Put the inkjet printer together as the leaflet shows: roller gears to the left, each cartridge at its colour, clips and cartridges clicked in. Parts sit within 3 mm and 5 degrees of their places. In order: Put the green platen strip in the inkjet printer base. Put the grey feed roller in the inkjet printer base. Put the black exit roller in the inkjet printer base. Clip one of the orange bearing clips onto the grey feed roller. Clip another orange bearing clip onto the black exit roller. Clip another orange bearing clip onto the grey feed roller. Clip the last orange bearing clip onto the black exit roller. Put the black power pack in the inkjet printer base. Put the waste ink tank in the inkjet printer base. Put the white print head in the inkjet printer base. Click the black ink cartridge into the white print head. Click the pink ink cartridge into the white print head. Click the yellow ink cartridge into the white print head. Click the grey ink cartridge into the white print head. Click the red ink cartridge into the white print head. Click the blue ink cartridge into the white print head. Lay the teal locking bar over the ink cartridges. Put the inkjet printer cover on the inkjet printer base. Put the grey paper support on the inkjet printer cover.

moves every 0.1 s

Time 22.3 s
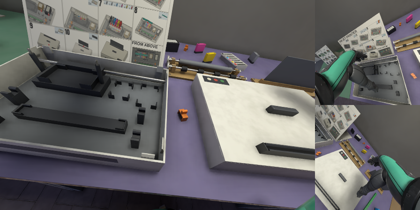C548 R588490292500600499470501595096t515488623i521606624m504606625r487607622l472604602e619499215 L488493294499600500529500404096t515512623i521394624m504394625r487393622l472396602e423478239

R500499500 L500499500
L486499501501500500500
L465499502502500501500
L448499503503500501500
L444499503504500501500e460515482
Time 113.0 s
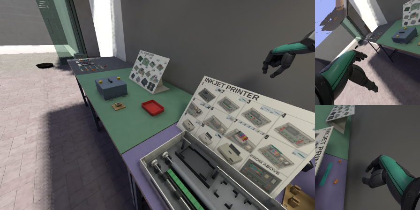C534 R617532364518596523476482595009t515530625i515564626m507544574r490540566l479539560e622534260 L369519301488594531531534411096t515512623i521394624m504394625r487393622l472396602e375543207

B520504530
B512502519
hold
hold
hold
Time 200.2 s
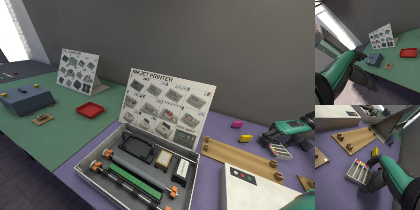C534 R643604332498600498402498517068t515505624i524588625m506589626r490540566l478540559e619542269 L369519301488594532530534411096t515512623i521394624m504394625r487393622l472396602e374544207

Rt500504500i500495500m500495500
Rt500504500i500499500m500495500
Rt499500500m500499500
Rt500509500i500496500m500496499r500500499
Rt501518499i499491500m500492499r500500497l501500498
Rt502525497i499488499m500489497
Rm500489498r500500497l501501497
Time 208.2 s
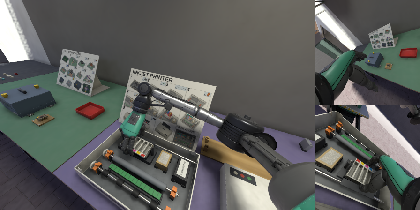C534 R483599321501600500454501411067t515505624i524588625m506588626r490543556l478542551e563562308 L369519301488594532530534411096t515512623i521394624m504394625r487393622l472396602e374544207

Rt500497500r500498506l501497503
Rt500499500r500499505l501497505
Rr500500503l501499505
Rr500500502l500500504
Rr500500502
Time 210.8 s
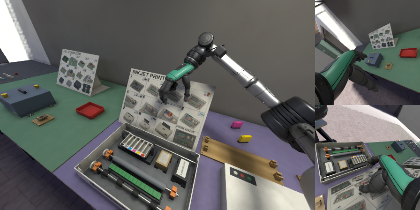C534 R520557343504598482403500475072t515503624i524590625m506590625r490541566l478539559e587544303 L369519301488594532530534411096t515512623i521394624m504394625r487393622l472396602e374544207

R501499501
hold
hold
Rt500499500i499501500m500499500
Rt500496501i497505501m499484495
Rt500490500i494511500m498468481
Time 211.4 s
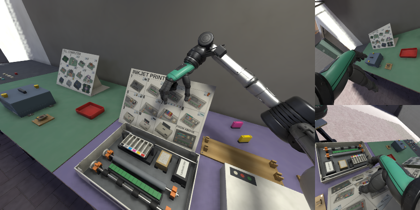C534 R520558343505598482403500474072t515501625i522594626m506580623r490541566l478539559e588544303 L369519301488594532530534411096t515512623i521394624m504394625r487393622l472396602e374544207

Rt500487499i493513499m500458459
Rt500489498i494509498m501470456
R500499500
hold
Rm500500496
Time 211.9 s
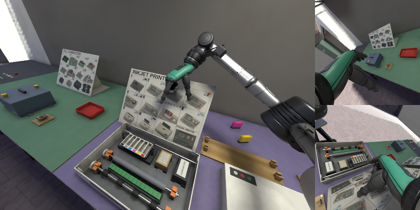C534 R520558343505598482403500474071t515488623i515605624m506543576r490541566l478539559e587544303 L369519301488594532530534411096t515512623i521394624m504394625r487393622l472396602e374544207

Ri500496501
R501486500499505500500t500505501i500490501
R504467501497513500500t500511501i500485501
R512455502496518500500t500512501i500487500
R522456503496519500500t500513500i500494500
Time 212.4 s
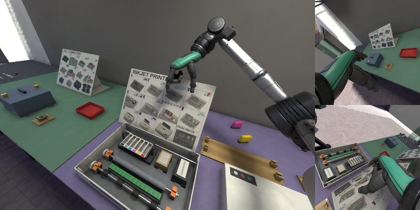C534 R523545344501597478400500492052t515499624i515589625m506544574r490541566l478539559e588540303 L369519301488594532530534411096t515512623i521394624m504394625r487393622l472396602e374544207

R533469508496519500500t500504501i500495501
R541484514496519501500t501511500i501488500m500500498r500500499l501500499e522493485
R543495523496520501500t500501500i500499500m500499500r500500501l501500501
R538499532496520501500t500509500i500494500m500500499r500500499l501500500
R531499539496519501500t500499500i500506500m500500501r500500501l500500501
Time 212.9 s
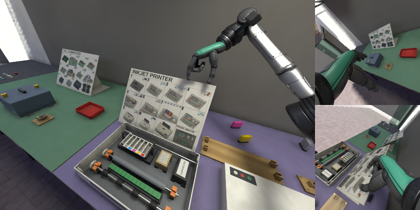C534 R542539355491595472404499528039t515509625i515582626m506543574r490541565l479539559e595536298 L369519301488594532530534411096t515512623i521394624m504394625r487393622l472396602e374544207

R525500543497519501500t500499500i500504500
R522504545497519501500
R520509545497519501500
R518521541498515501500
R514535536
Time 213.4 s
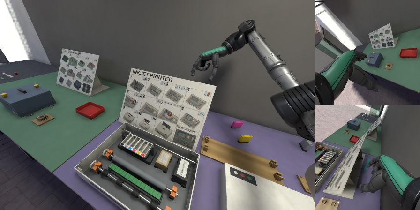C534 R552543375479593470416499554044t515507625i515587626m506544574r490541566l479539560e587532303 L369519301488594532530534411096t515512623i521394624m504394625r487393622l472396602e374544207

R510547528
R506554519501500499500
R504558511
R503558505
R501558502e509526495
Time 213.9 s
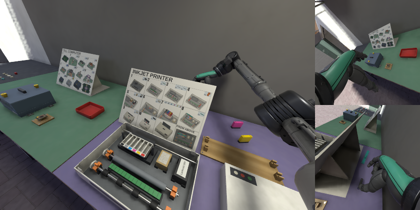C534 R555570383479593471417499556044t515507625i515587626m506544574r490541566l479539560e583541305 L369519301488594532530534411096t515512623i521394624m504394625r487393622l472396602e374544207

R499557501e507524495
R500550500
R500537500
R500520500
R499508499
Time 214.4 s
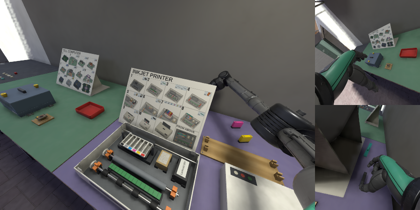C534 R555593384479593471417499556044t515507625i515587626m506544574r490541566l479539560e584550304 L369519301488594532530534411096t515512623i521394624m504394625r487393622l472396602e374543207

R500501499
hold
hold
R500506500
R501518499
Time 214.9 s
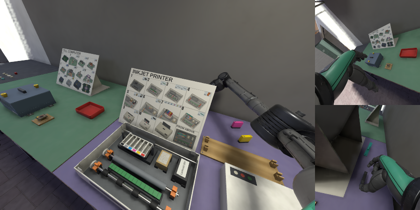C534 R555595384479594471417499556044t515507625i515587626m506544574r490541566l479539560e584551304 L369519301488594532530534411096t515512623i521394624m504394625r487393622l472396602e374543207

R502521499
R502514499
R500506499
hold
R500499500
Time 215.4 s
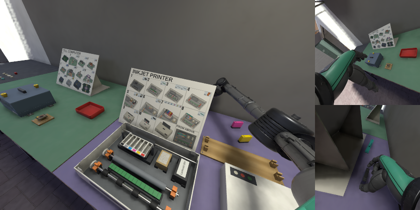C534 R556601383479593471417499556044t515507625i515587626m506544574r490541566l479539560e584554304 L369519301488594532530534411096t515512623i521394624m504394625r487393622l472396602e374544207

Rt500499500
Rt500503500i500495500
hold
hold
Rt500503500i500495500
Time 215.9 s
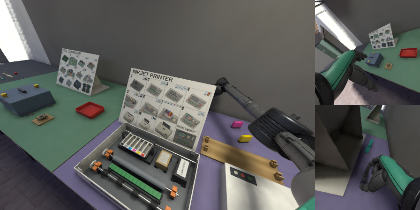C534 R556601383479594471417499556039t515509625i515583626m506544574r490541566l479539560e584553304 L369519301488594532530534411096t515512623i521394624m504394625r487393622l472396602e374543207

Rt500503500i500495500
Rt500503500i500495500
Rt500503500i500495500
Rt500503500i500495500
Rt500504500i500495500
Rt500501500i500498500
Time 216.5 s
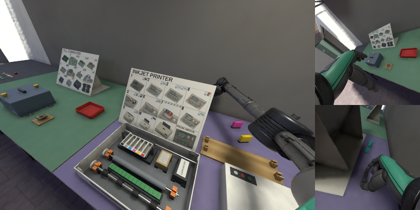C534 R556601383479594471417499556032t515513625i515575626m506544574r490541566l479539560e584553304 L369519301488594532530534411096t515512623i521394624m504394625r487393622l472396602e374543207

Rt501508499i501492498m500500499r500500499l500500499
Rt501515498i501485497m500500497r500500497l500500497
Rt502519497i502481496
Rt501519497m500500497r500500497l501500497
Rt501520497i502481496m500500497r500500497l501501498
Rm500500497l501501498
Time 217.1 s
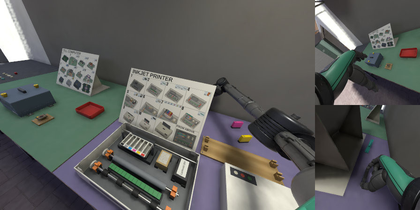C534 R556601383479594471417499556029t515514624i515574625m506544570r490541562l479540556e584553304 L369519301488594532530534411096t515512623i521394624m504394625r487393622l472396602e374543207

Rm500500497r500500497l500500498
hold
Rm500500497r500500497l500500498
R500486500
R500465500m500500497r499501498l500501498
R500450500
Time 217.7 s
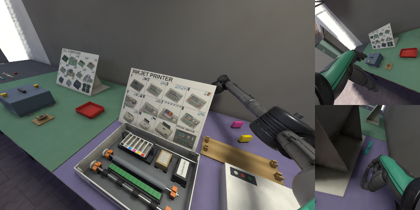C534 R556595383479593471417499556030t515514624i515574625m506544565r490541558l479540553e584551303 L369519301488594531530534411096t515512623i521394624m504394625r487393622l472396602e374543207

R501447499m500501498r500501498
R501454499
R500465500m500501499r500501499l500501499
R499479500
hold
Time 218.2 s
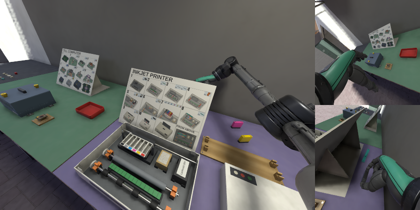C534 R556575383479594471417499556030t515514624i515574625m506545563r490542556l478542551e584544305 L369519301488594532530534411096t515512623i521394624m504394625r487393622l472396602e374543207

hold
hold
B499500500
B490497501
B475492502
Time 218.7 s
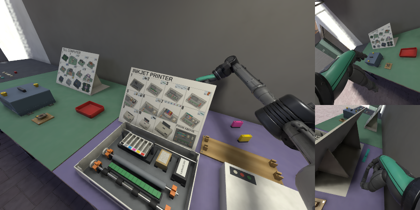C534 R556575383480593471417500556030t515514624i515574625m506545563r490542556l478542551e585543304 L369520301488594531531533411096t515512623i521394624m504394625r487393622l472396602e375543207

B461488503
R506494494501500501500 B453486503
B453485503
B460487503
B473492502
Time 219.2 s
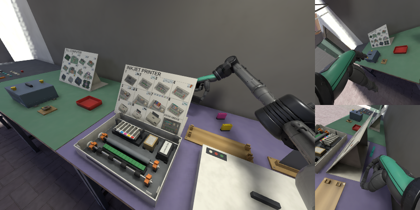C534 R556574384479594472417498556030t515514624i515574625m506545563r490542556l478542551e582544307 L369518301487594532530534411096t515512623i521394624m504394625r487393622l472396602e372544210

hold
hold
hold
hold
hold
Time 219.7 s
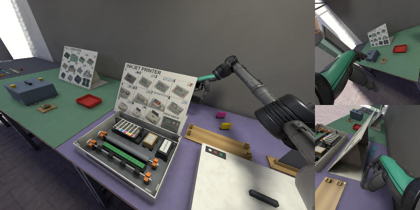C534 R556575383479593471417499556030t515514624i515574625m506545563r490542556l478542551e584543305 L369519301488594531530534411096t515512623i521394624m504394625r487393622l472396602e374543207

hold
hold
hold
R501477499500505500500
R503454496500511500500
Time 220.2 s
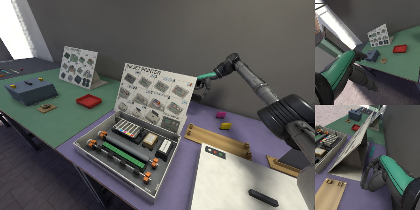C534 R556569383478593472420499559030t515514624i515574625m506545563r490542556l478542551e585543304 L369519301488594531531534411096t515512623i521394624m504394625r487393622l472396602e374543207

R507442491500514500500 L501497498
R511447486500513500500
R518455478500513500500
R523466469500513500500
R520480460500513501500e547500457
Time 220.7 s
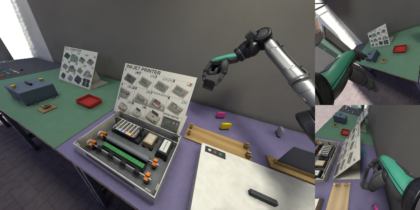C534 R564547372473594479436499577030t515514624i515574625m506545563r490542556l478542551e600539294 L369519301488594531530534411096t515512623i521394624m504394625r487393622l472396602e374543207

R510492455500513501500
R485498461499513501500
R462499473499513501500
R448500484499512500500
R445500491499513500500
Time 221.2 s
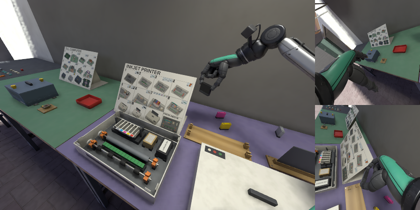C534 R550546358468594485456499590030t515514624i515574625m506545563r490542556l478542551e614539278 L369519301488594532530534411096t515512623i521394624m504394625r487393622l472396602e374543208

R444499494500513501500
R445498494500513501500
R445498495500513501500
R444498496500513500500e477501527
R444498496500513500500e471499530
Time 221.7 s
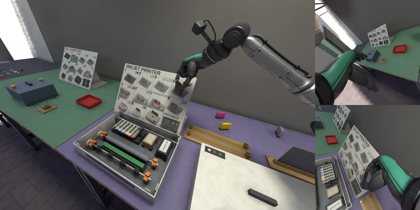C534 R521546355466594493478499598030t515514624i515574625m506545563r490542556l478542551e606540289 L369519301488594532530534411096t515512623i521394624m504394625r487393622l472396602e374544208

R444498495500514500500e468499530
R445499495500514500500e464500530
R445498495500513500500e459497529
R445499495500513500500
R444501495500513500500
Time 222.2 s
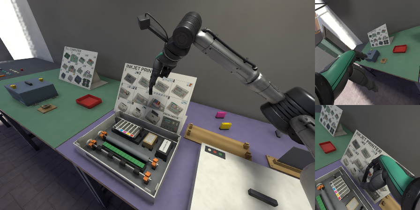C534 R495546353465594500500500600030t515514624i515574625m506545563r490542556l478542551e585538304 L369519301488594531530534411096t515512623i521394624m504394625r487393622l472396602e374543208

R445505495501513500500
R446509495501513501500
R450518496500514501500e451499511
R455527496500514500500
R463537497500513500500
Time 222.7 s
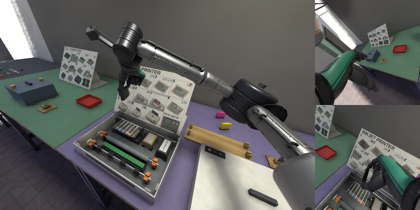C534 R466556352466594509526500597030t515514624i515574625m506545563r490542556l478542551e559537312 L369518301488594531530534411096t515512623i521394624m504394625r487393622l472396602e374543208

R471544497500513500500
R482549498501513500500t500520497r500501499
R489550498501512500500e484520498
R495541499500509501500e491516498
R498528499500506501500
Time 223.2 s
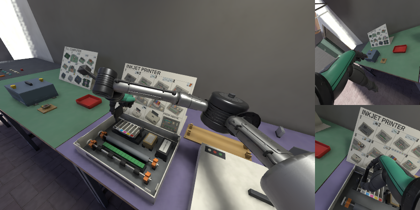C534 R459579351468594516545500589030t514514624i515574625m506545563r490543556l478542551e547546312 L369519301488594532530534411096t515512623i521394624m504394625r487393622l472396602e374543207

R501515499
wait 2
R500498500
hold
R500501500500501499500
R500503499
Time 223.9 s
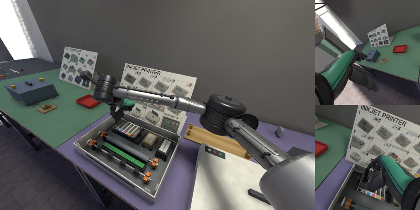C534 R459583351470594517547499588030t513514624i515574625m506545563r490543556l478542551e546548312 L369519301488594532530534411096t515512623i521394624m504394625r487393622l472396602e374543207

R500505498499501498500t502520497
R500504498499501498500
R500504499499501498500
R501505499499501499500
R501505499499501499500
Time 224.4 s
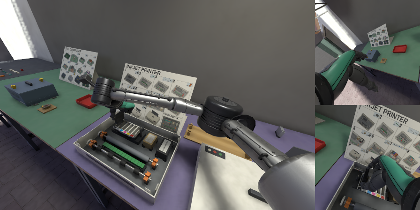C534 R459585350472595515548500588030t514514624i515574625m506545563r490543556l478542551e545549311 L369519301488594532530534411096t515512623i521394624m504394625r487393622l472396602e374543208

R501504499500502498500
R500504499
R500505499
R500505500
R500504500t503520497
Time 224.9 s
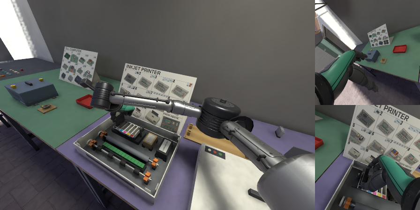C534 R459588350474595516549499587030t514514624i515574625m506545563r490543556l478542551e544551311 L369519301488594532530534411096t515512623i521394624m504394625r487393622l472396602e374543208

R500505500499500500500
R500505499
R500506499
hold
R500499500500500500500
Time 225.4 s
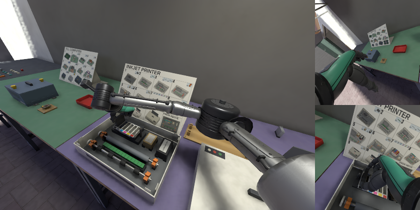C534 R459590351474595516549499587030t516515625i515574625m506545563r490543556l478542551e543551311 L369519301488594532530534411096t515512623i521394624m504394625r487393622l472396602e374544208

R501499500
hold
hold
hold
Rt499520497
hold
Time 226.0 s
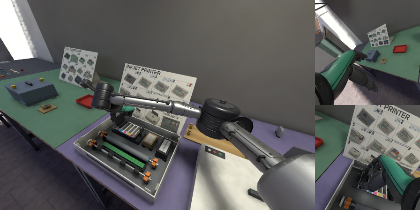C534 R459589350474595516549499587030t516514625i515574625m506545563r490543556l478542551e544551311 L369519301488594532530534411096t515512623i521394624m504394625r487393622l472396602e374544208

R501497499
R501494499
R500494500
hold
hold
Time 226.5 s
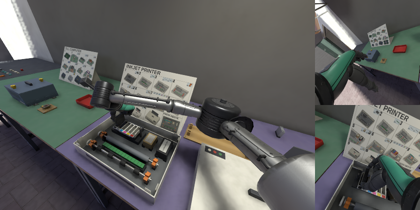C534 R459588350474595516550499587030t514515624i515574625m506545563r490543556l478542551e544551311 L369519301488594532530534411096t515512623i521394624m504394625r487393622l472396602e374543208

hold
R500500500501499500500
R501501500502498501500
R501503499503498502500
R501504499502499502500
R501504500t502520497
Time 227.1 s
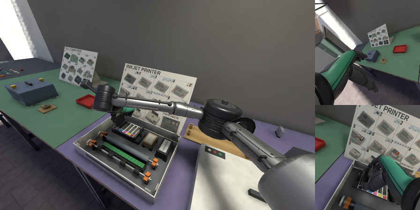C534 R459589350471594518547498588030t514515624i515574625m506545563r490543556l478542551e545552311 L369519301488594532530534411096t515512623i521394624m504394625r487393622l472396602e374543208

R501506500
R500507500
R500499500500500500500
hold
hold
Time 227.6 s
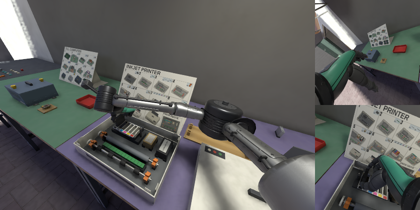C534 R459589350471594518547498588030t515515625i515574625m506545563r490543556l478542551e546552311 L369519301488594532530534411096t515512623i521394624m504394625r487393622l472396602e374544208

hold
hold
hold
hold
R500497500
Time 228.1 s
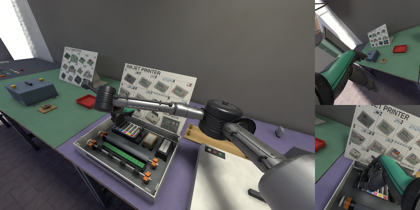C534 R459589350471594518547498588030t515515625i515574625m506545563r490543556l478542551e546552311 L369519301488594532530534411096t515512623i521394624m504394625r487393622l472396602e374543208

R500495500
R500495500
hold
hold
hold
R500499500499500497500
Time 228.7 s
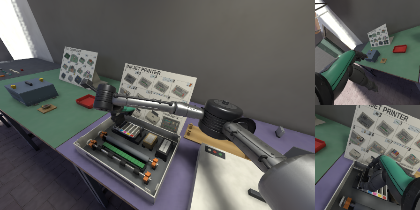C534 R459588350471594518547498588030t515515625i515574625m506545563r490543556l478542551e546552311 L369519301488594532530534411096t515512623i521394624m504394625r487393622l472396602e374543208

R500500500499499492500
R500501500499499491500
R500503499
R500504500
R501506500
